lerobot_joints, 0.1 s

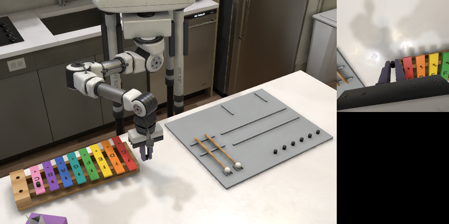R joints 59 99 -82 102 -80 96 27, 733 -63 114, -1 -1 -100, 30 -95 1, 13. Torso joints 638. Base. Camera 1746 -129 1041, -80 11 -59, 14 99 0
{"j1.pos": 58.7, "j2.pos": 98.5, "j3.pos": -82.4, "j4.pos": 102.0, "j5.pos": -80.2, "j6.pos": 96.3, "j7.pos": 26.9, "grip.pos": 12, "t1.pos": 637.6, "forward.pos": 0.0, "left.pos": 0.0, "turn_left.pos": 0.0}

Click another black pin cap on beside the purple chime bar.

{"j1.pos": 63.3, "j2.pos": 98.1, "j3.pos": -82.5, "j4.pos": 98.8, "j5.pos": -81.3, "j6.pos": 96.8, "j7.pos": 19.0, "grip.pos": 0, "t1.pos": 637.8, "forward.pos": -0.1, "left.pos": 0.0, "turn_left.pos": 0.0}
